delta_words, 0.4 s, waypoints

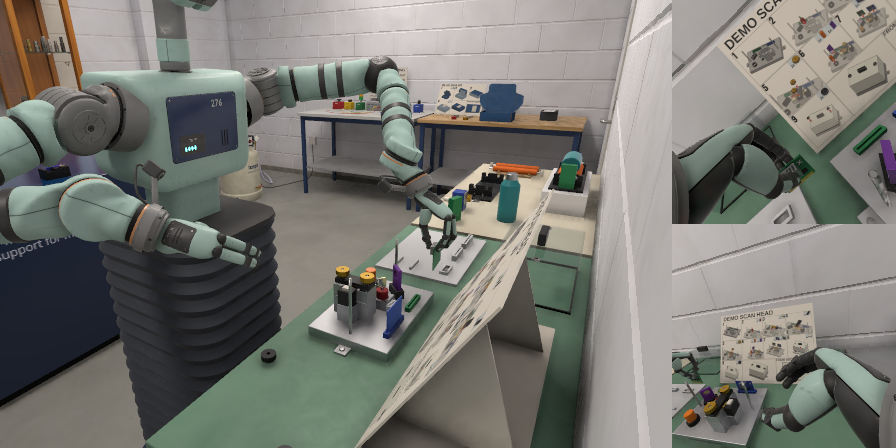R -141 258 564, 54 57 62, 75 0 -66, 35, tips 13 15 104, 20 63 105, 6 63 105. L 201 364 817, -5 99 -9, -85 0 52, 8, tips 13 -29 104, 17 -49 105, 3 -49 105. Base. Camera 469, -1 36 93, 100 2 0

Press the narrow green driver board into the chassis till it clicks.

R right 0 open 1t500500500i500501500m500500500 L left 35 up 3 near 56 tipaway 1 tipright 1 close 8t501491497i500507498m500503499 B500500500
